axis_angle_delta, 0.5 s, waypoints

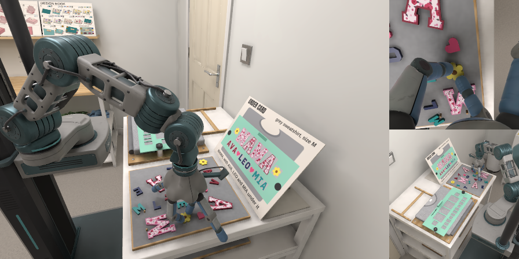R 398 -412 31, 0 0 -100, -82 -57 0, 12, tips 0 -15 158, 121 0 141, 0 16 158, -121 0 140. Base. Camera 307 -775 507, 26 83 -49, 96 -28 2

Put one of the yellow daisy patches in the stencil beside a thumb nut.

position: 0.0 0.1 1.7; rotation: 1.00 0.07 -0.06 0.1; gripper: 0.0; thumb: 0.0 0.4 -0.2; index: -0.7 0.0 0.6; middle: 0.0 -0.6 -0.3; ring: 0.9 0.0 0.7
base: 0.0 0.0 0.0
